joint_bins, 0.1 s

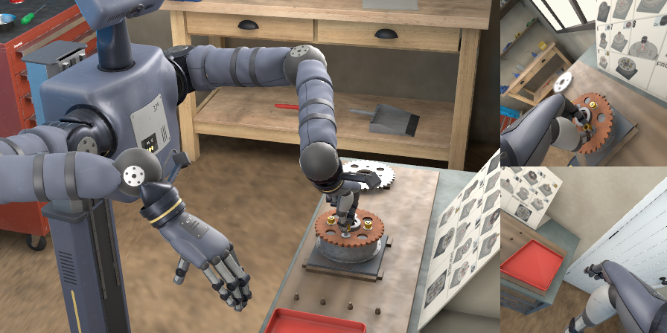R joints 5 107 4 118 -90 58 -146, 469 -396 1105, 0 0 -100, 100 0 0, 96, tips 15 -12 123, 21 106 124, 4 106 125, -13 107 122, -28 104 102. L joints 101 0 -109 72 90 -108 152, 552 40 980, 0 0 -100, -9 -100 0, 1, tips 16 -36 124, 16 -58 125, 7 -45 63, -10 -43 56, -22 -41 51. Torso joints 693. Base. Camera 939 -1207 1826, -38 79 -48, 91 42 -4

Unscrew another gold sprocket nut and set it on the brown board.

128 128 128 128 128 128 128 255 128 128 128 128 128 128 128 128 128 128 128 128 128 128 128 132 133 129 137 125 129 121 1 128 128 128 128 128 128 128 128 128 128 128 128 128 128 128 128 128 128 128
